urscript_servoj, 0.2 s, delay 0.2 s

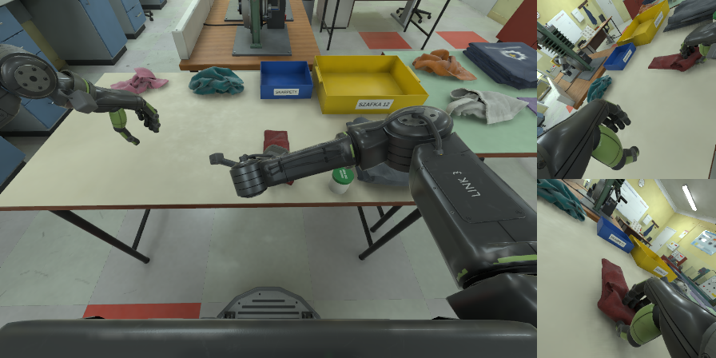R joints 83 8 -108 102 35 -105 125, 485 -15 22, 26 -12 -96, 86 -43 28, 32, tips 16 27 123, 21 72 125, 4 74 124, -13 72 122, -28 74 109. L joints 75 71 -65 104 88 -65 -1, 496 314 152, 0 1 -100, -85 53 0, 40, tips 15 -20 124, 21 -74 125, 4 -74 125, -13 -75 122, -27 -77 109. Torso joints 334. Base. Head 0 54. Camera 95 2 513, 59 0 -81, 0 -100 0
servoj([1.4499, 0.1316, -1.8817, 1.7859, 0.6110, -1.8286, 2.1786]) # right
rq_move(171) # right
set_thumb([0.016, 0.027, 0.123]) # right
set_index([0.021, 0.072, 0.125]) # right
set_middle([0.004, 0.074, 0.124]) # right
set_ring([-0.013, 0.072, 0.122]) # right
set_little([-0.028, 0.074, 0.109]) # right
servoj([1.3112, 1.2346, -1.1298, 1.8088, 1.5341, -1.1388, -0.0103]) # left
rq_move(150) # left
set_thumb([0.015, -0.020, 0.124]) # left
set_index([0.021, -0.074, 0.125]) # left
set_middle([0.004, -0.074, 0.125]) # left
set_ring([-0.013, -0.075, 0.122]) # left
set_little([-0.027, -0.077, 0.109]) # left
set_torso([0.334])
set_base([0.000, 0.000, 0.0000])
set_head([0.0010, 0.9434])

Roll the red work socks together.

servoj([1.4488, 0.1148, -1.9107, 1.7820, 0.5742, -1.8484, 2.1901]) # right
rq_move(231) # right
set_thumb([0.016, 0.040, 0.121]) # right
set_index([0.021, 0.061, 0.123]) # right
set_middle([0.004, 0.066, 0.124]) # right
set_ring([-0.013, 0.065, 0.122]) # right
set_little([-0.028, 0.067, 0.109]) # right
rq_move(149) # left
set_base([0.000, 0.000, 0.0003])
